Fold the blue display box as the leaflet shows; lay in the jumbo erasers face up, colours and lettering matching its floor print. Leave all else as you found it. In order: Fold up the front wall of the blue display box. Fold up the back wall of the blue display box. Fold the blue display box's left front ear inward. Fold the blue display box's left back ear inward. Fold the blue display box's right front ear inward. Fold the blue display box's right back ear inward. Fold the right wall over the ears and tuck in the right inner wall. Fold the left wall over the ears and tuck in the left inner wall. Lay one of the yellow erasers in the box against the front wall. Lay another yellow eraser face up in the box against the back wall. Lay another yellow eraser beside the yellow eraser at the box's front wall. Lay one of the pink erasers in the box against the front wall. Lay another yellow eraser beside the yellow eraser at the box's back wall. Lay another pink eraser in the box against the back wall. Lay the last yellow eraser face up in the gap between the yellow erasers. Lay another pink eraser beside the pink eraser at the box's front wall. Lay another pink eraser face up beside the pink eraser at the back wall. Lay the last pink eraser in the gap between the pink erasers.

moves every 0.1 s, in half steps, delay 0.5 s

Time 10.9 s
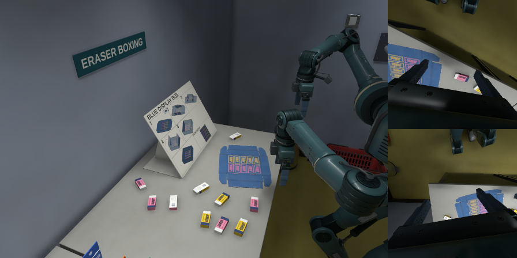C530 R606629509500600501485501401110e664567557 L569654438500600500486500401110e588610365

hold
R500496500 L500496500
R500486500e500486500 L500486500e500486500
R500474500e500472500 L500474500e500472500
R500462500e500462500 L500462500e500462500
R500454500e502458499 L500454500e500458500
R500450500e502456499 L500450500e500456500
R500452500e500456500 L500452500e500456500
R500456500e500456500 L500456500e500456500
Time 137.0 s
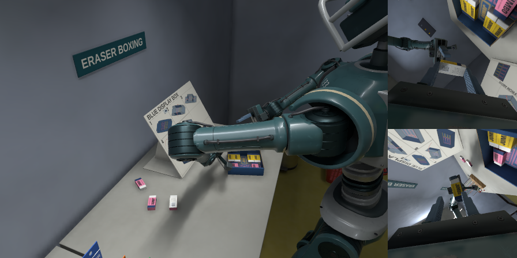C530 R545640491425503434538584461044e647594534 L538641484565505576433551554059e489589387

hold
hold
hold
hold
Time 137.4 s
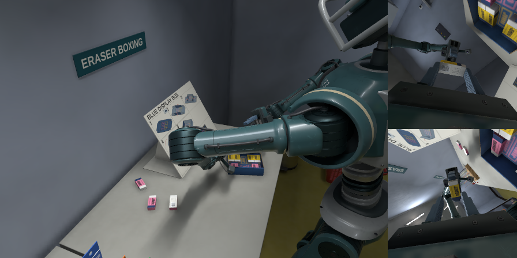C530 R548639488430500429535587465044e646594534 L541639481570500571439550561059e489590387

R491504487500500500497
R481508474
R476508470
R478506474
R480504477
R485500484
R492500491
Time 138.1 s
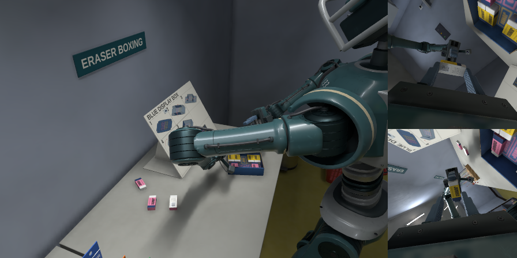C530 R547640487429500429536587465043e646595534 L542639481570500571439550561059e489590387

R498500497
hold
R500500500500500500481
hold
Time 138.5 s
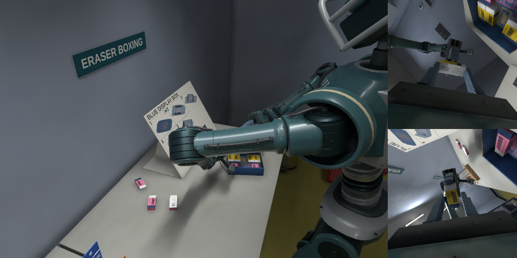C530 R542641480430500429536587465041e641598533 L541639481570500571438550561059e489590387

hold
hold
hold
hold
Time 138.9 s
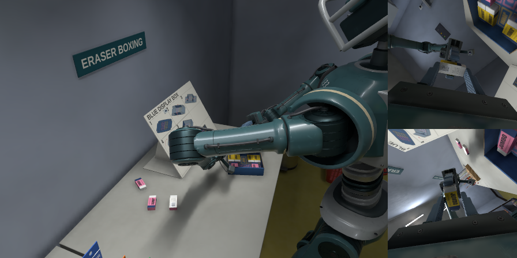C530 R542641480430500429535587465041e640598533 L541639481570500571439550561059e489590387

R500500500500500500496
hold
hold
hold
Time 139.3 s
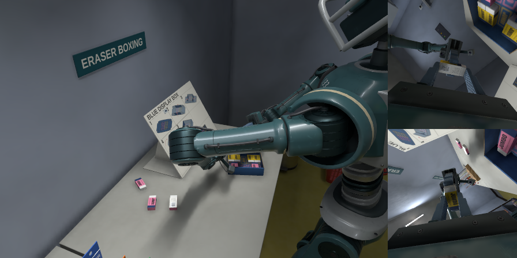C530 R542641480430500429535587465025e640598533 L541639481570500571439550561060e489590387

hold
L500500500500500500511
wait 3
R507500510499500498500 L492500491
R520500527498502497500 L478498474502502499500
R506502542488512482500 L450502475496490505500e495494456
R464502547469526456500 L415508501485468517500e494484439
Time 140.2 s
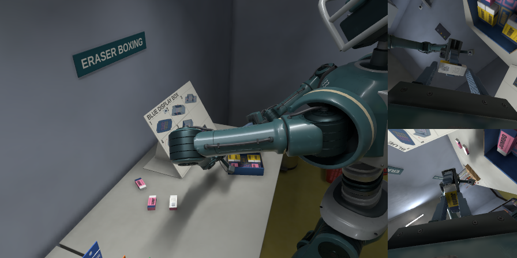C530 R542641480430500429536587465025e640598533 L541639481570500571438550561071e489590387

R433506548455536438500 L389514520475452524500
R428510544449540433500 L377518523468444528500
R435514540446542435500 L377522508464444528473
R444516534445546438500 L378522491458446527500
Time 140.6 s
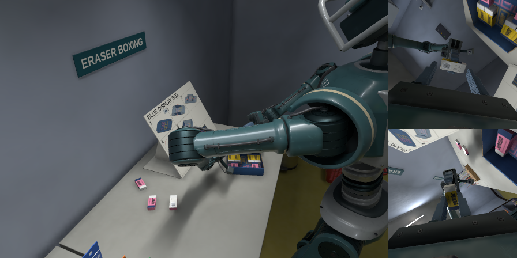C530 R544641484428501430537585463025e643597534 L538639478570500571438550561071e489589382

R455520529446548439500 L382526469451450524500
R463522524445548441500 L391528449445452522500
R473526517446550442500 L400528431441458519500e502430499
R484528513447552444500 L412526412438464514500e503432505
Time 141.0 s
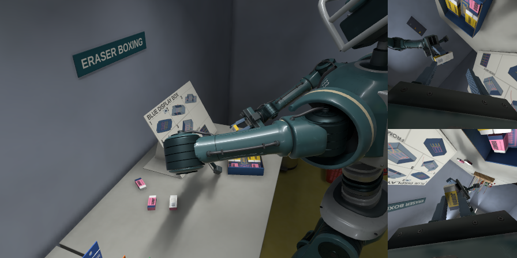C530 R530643494416517449553545428025e637592534 L514643481539526588414545524070e488584370

R498532508447554444500 L428522396432472509500e505452497
R506532506450556444500e483536485 L443514387429478501500e506478487
R515532497454558444500e472514490 L444506396431486492500e500500496
R523530492457562442500e466506491 L429498417435494485500e494516520
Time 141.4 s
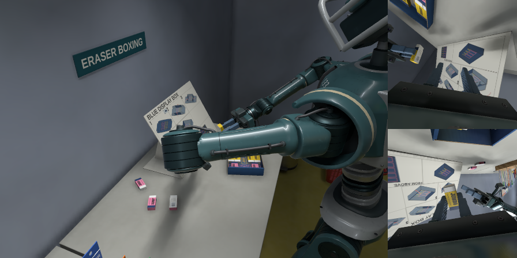C530 R522647499413537467534496406025e633591534 L492647475503558582407531482044e489576366

R536530486462564441500e463502491 L421500459453500483500e491524549
R547526484467566442500 L414508511478502488500
R558522479474568441500 L408520543497502495500
R569518477480568439500 L407530555509500503500
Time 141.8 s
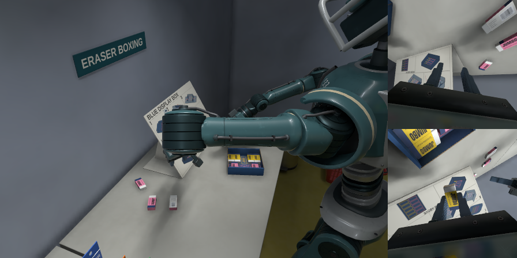C530 R520653501424562481485455412025e632602531 L476652453484589544413508451044e490566364

R575514475487570439500e459490488 L413546554514500510500
R579516475496570438500 L427562545513500513500
R565526482500554452500 L451566532509498511500
R534540490501526476500 L480558513
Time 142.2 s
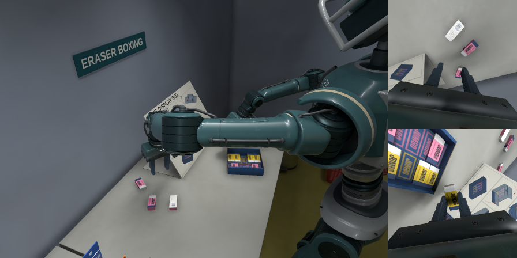C530 R527659498450586491429453448025e625603529 L459652444493599512414500448044e488570372

R511538498 L497538502
R502520499 L502516499
L501504502
hold
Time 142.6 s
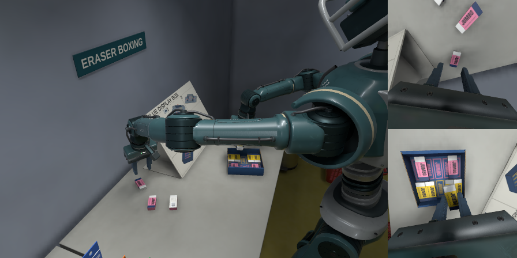C530 R543662493489599499401489498025e617602526 L441661455490598519414501448044e488581387

hold
hold
R502514506 L498520501500502500496
R502526511 L495538503
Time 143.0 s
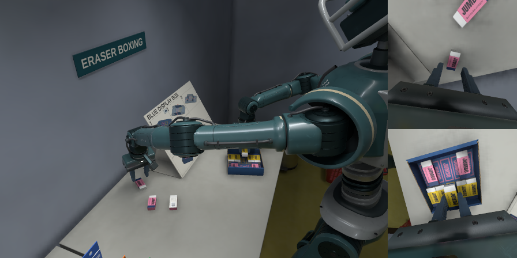C530 R547669492500600500400500509025e615605524 L439670456487597521415500448044e490587391

R502530511 L498542504
R500526507 L499532503500502500482
R500520504 L498516501
R498516501
R498510501
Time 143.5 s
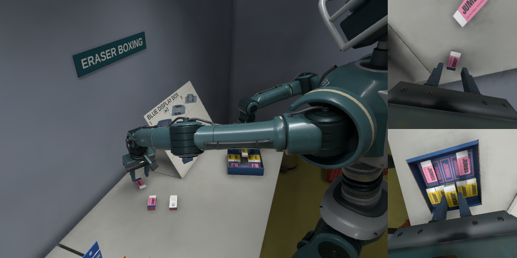C530 R547670493500600500400500509025e615605524 L439671456487597521414500448043e490588392

hold
L499500498500500500496
hold
hold
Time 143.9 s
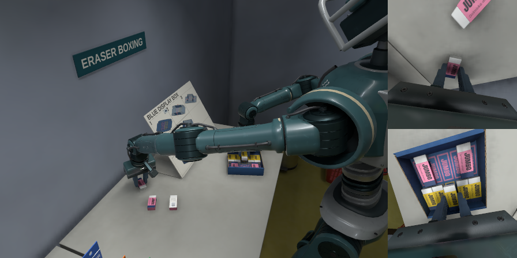C530 R548676494500600500400500509025e616608523 L439678457488597521414500449026e492593396

hold
hold
R500498500
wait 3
R500500500500500500510
R500500500500500500507
hold
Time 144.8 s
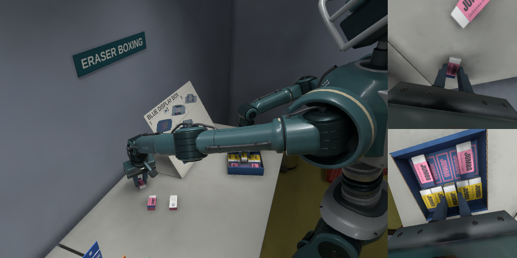C530 R548677494500600500400500509025e616608523 L438678457488597521414500449025e492593395

hold
hold
hold
R500474500 L500474500e493474493
R502448503500498500500e500470514 L504446500
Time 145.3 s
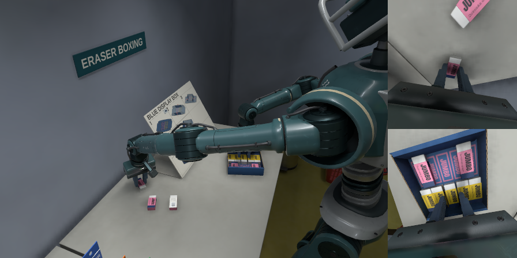C530 R548677494500600500400500509032e616608523 L438678457488597521414500449025e492593395

R510428512500494500500 L526436500500504500500
R521420525500490500500 L554446496500508500500
R533416540500484500500 L587468494499512498500
R545418554500480500500 L612488492499518498500
R548420559500476500500 L623498492499520498500e495470456
R546422556500476500500e532474513 L624498493502520499500e498472468
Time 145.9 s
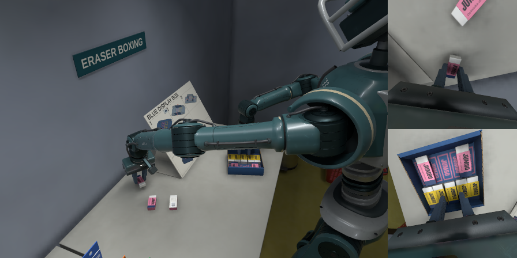C530 R548671495500600500400500508032e616605524 L439672457487597521414500449025e490588393

R537438545500482500500e544460517 L625498498502520499500
R526458533500488500500 L625500502499520498500
R514478517 L624498510499520498500
R503494505 L622498516499520498500
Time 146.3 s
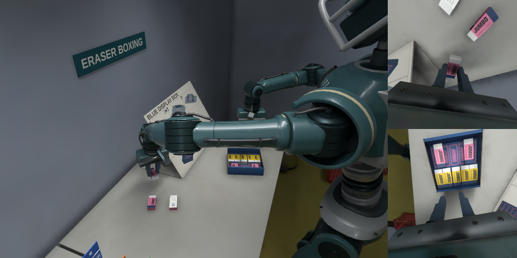C530 R554654503500600500400500498032e624596531 L456665456489597521410499457025e488578382

L619498525499520498500
L619498533499520498500e505500559
R500500500 L616498539500520500500e509500573
L612498544500518500500e513502579
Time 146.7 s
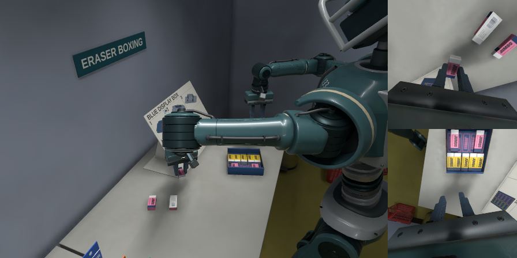C530 R563639513499600500401499483032e635587535 L486664455493597523404499473025e488573378

R500500500500498500500 L613498549502518499500e522506588
L609498551502520499500e527510590
R500500500500500500500 L606498550500520500500e533514588
L598500548500518500500e537512583
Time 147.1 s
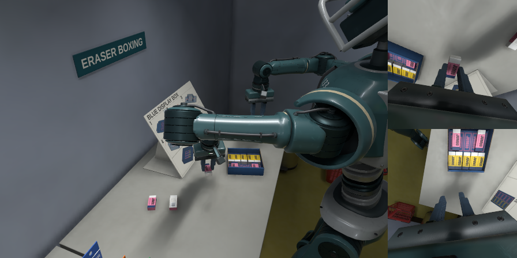C530 R563639513500600500401500483032e635588535 L512664461497597523401500487025e489573390

L569514534500512500500e531516559
L536522519502506499500e519516533
L514518507
hold
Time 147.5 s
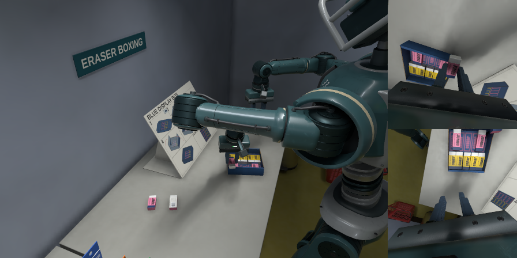C530 R563639513500600500402500482032e635586535 L536663472500597524400500502025e495575410

hold
L499500498
R500502500
hold
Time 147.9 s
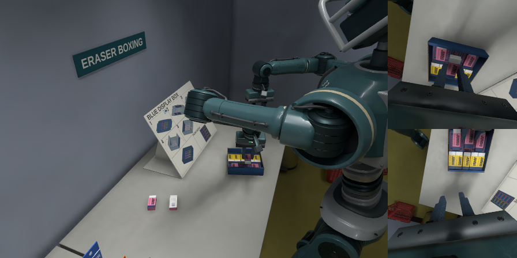C530 R563639513500600500402500483032e635588535 L549667478502597524400500510025e500579419

hold
hold
L498520494
L498536489
L502538492500498500500
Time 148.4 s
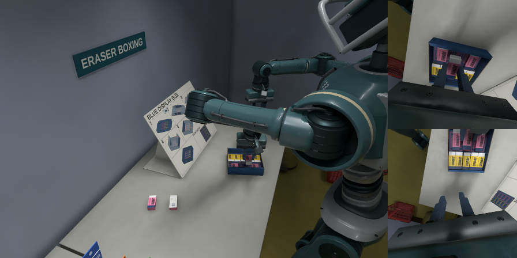C530 R563639513500600500402500483032e635588535 L549667478502597524400500509025e500579419

L504530495
L511522495
L518510498
L522504498
L524500496
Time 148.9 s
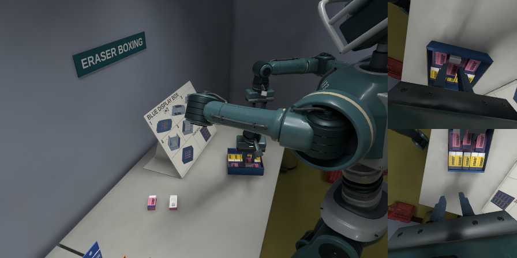C530 R563639513500600500402500483032e635588535 L549672477502597525400500509025e500583419

hold
L503498498500500500510
L500500500500500500507
L500500500
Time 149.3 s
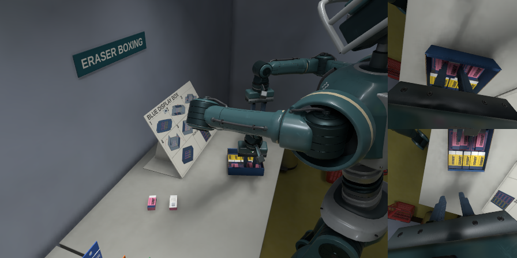C530 R563639513500600500402500483032e635588535 L551676476502597524400500509025e501585420

hold
hold
hold
L500472500e498476501
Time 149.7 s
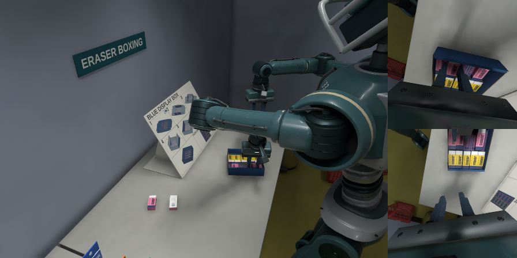C530 R563639513500600500402500483032e635588535 L554675476502597524400500509030e502586421

L494446499499498498540
L469444485497482499540
L440460467494464499540
L414480451492450498539e460482431
L396498443491440497500e460488421
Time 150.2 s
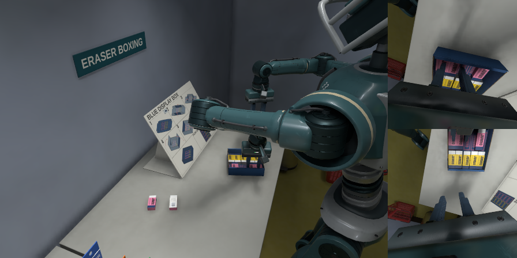C530 R563639513500600500402500483032e635588535 L554676476502597524400500508032e502586421

Re500500500 L389506439491436497500e466492415
L389506439491436497500e472494413
L391504439491436497500e479498416
L391504439491436497500e483496415
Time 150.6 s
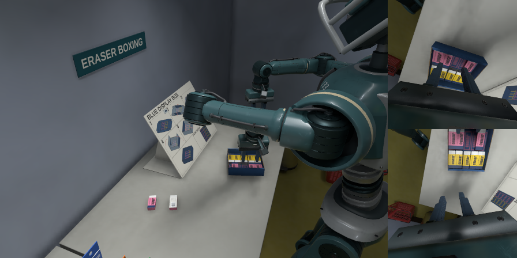C530 R563639513500600500402500483032e635588535 L545665471499598522400501490054e495578411

L391506439492436495500e490498423
L391506439496434493500e494500421
L394504440496436491500e500504426
L394504440495436492500e501506440
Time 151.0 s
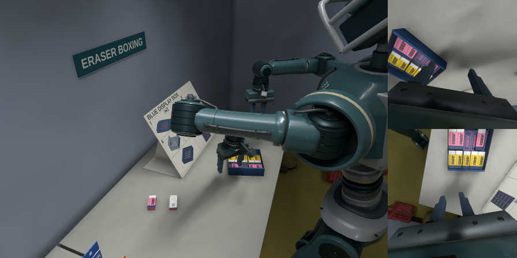C530 R563639513500600500402500483032e635588535 L524665459494599514413501451080e490576396

L398506442496438493500e504506447
L404506448496442493500e503504465
L432518461497458495500e502508482
L463524479499478498500
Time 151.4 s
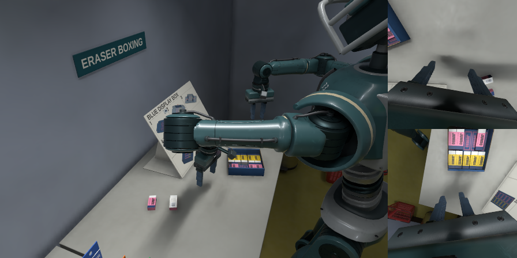C530 R563639513500600500402500483032e635588535 L501666446494600505447501415080e488576378

L485518491500492500500
L494506499500498500500
hold
L501500502
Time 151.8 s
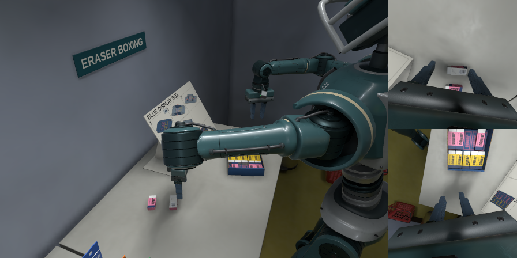C530 R563639513500600500402500483032e635588535 L476668432500600500496500400080e488578366

hold
hold
L498518501500500500496e499500513
L497536502
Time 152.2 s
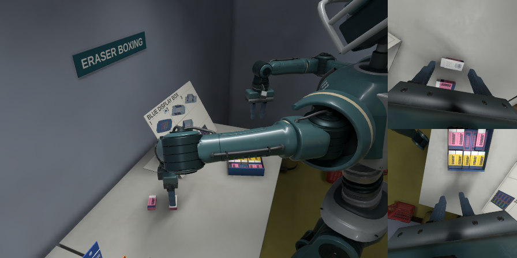C530 R563639513500600500402500483032e635588535 L473671430500600500502500400080e488579366

L498540501
L499532498
L500516500
hold
hold
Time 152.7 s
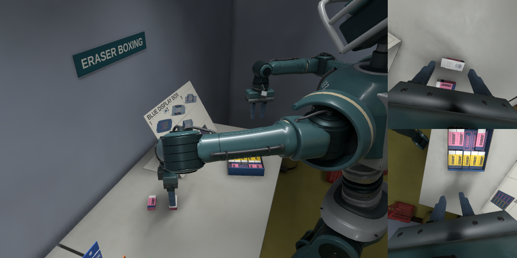C530 R563639513500600500402500483032e635587535 L473673431500600500502500400076e488580369

L500500500500500500481
hold
hold
hold
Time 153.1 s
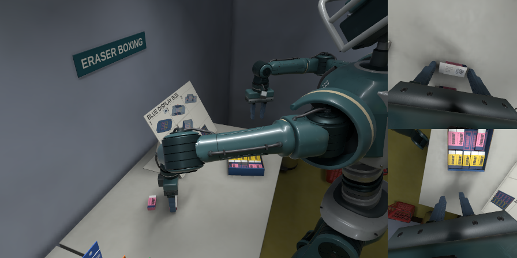C530 R563639513500600500402500483032e635587535 L473679431501600500502500400076e488582370

hold
hold
hold
hold
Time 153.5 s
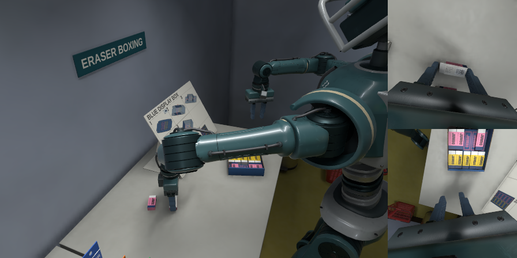C530 R563639513500600500402500483032e635587535 L473679431500600500502500400061e488582370

R479510501503488512512 L500484500
R457518504505474526500 L500466500
R434524505509458539500 L499454503501500502500
R418522503515446552500 L498450516508504505500
R417514497520440556500 L493460559533514517500
R422504491523438557500e524520496 L491468608559524528500e501498483
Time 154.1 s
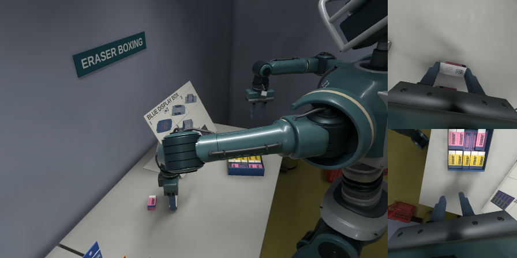C530 R563639513500600500402500483032e635587535 L473679431500600500502500400059e488582370

R433496484526436555500 L510466629571530528500e503506486
R443488475530436554500e518514498 L537458631575536520500e502518489
R454480466532438553500e524518496 L565448618573540513500e505524485
R464474459534440552500e524516494 L584436600569544508500e501522487
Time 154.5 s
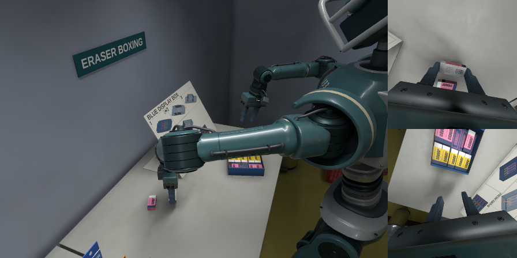C530 R547644514467594502418473449044e638594534 L472669434497600506500506400059e489578365

R477472450535442554500e524508496 L602432577565546501500e500512493
R489470443535442554500 L612430556560546497500e497488509
R500468438533444555500 L616430535554546496500e494468520
R510466434532446553500 L615434516548546493500e494468528
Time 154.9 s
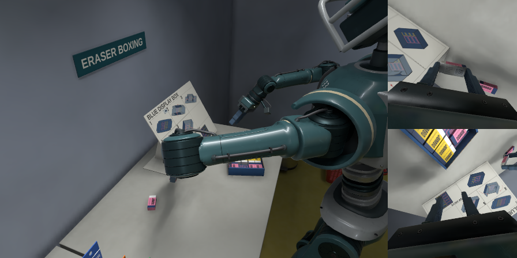C530 R534643509433574494466463414044e643597533 L477661461488582556473552419059e489581363

R524466430531448556500e491458508 L620438494543550489500e497486514
R538462426531448559500e483438511 L622438478540552488500e503508501
R562462408531440566500e487448509 L620442460537552488500e503518491
R567460423525450565500e499478503 L612446449533552488500e501514494
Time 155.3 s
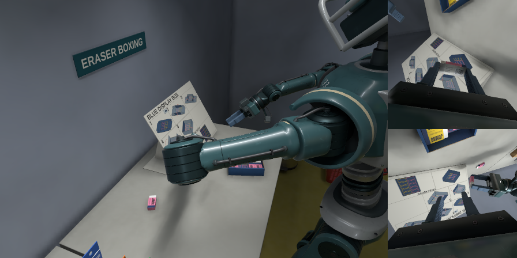C530 R529638499417551478513480403044e646598533 L496648475508552585453577457059e489581363

R561474439517460548500 L587462451524542489500e501512494
R547482458511472536500 L559474462515530493500e501510494
R526490478506486520500 L529488479508516497500e500504500
R509496492 L510496493
